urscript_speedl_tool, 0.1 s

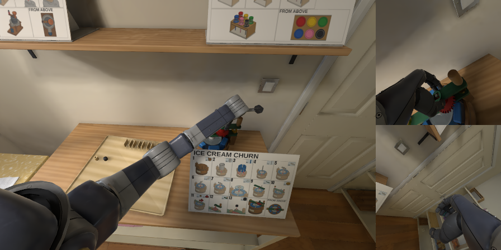R 470 319 114, 39 91 16, 52 -36 77, 41, tips 15 19 125, 21 75 126, 4 74 125, -12 74 122, -27 77 110. L 185 515 533, 5 100 4, 2 3 -100, 24, tips 14 -27 124, 23 -66 126, 5 -66 125, -10 -43 56, -22 -41 51. Base. Camera 1597, 0 69 72, 100 0 0

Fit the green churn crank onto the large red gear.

speedl(in_tool([0.000, 0.000, 0.000, 0.00, 0.00, 0.00]), a=5) # right
rq_move(146) # right
set_thumb([0.000, 0.000, 0.000]) # right
set_index([0.000, 0.000, 0.000]) # right
set_middle([0.000, 0.000, 0.000]) # right
set_ring([0.000, 0.000, 0.000]) # right
set_little([0.000, 0.000, 0.000]) # right
speedl(in_tool([-0.002, 0.001, 0.028, -0.08, 0.00, -0.05]), a=5) # left
rq_move(231) # left
set_thumb([0.000, 0.000, 0.000]) # left
set_index([0.000, 0.000, 0.000]) # left
set_middle([0.000, 0.000, 0.000]) # left
set_ring([0.000, 0.000, 0.000]) # left
set_little([0.000, 0.000, 0.000]) # left
set_base([0.000, 0.000, 0.00])
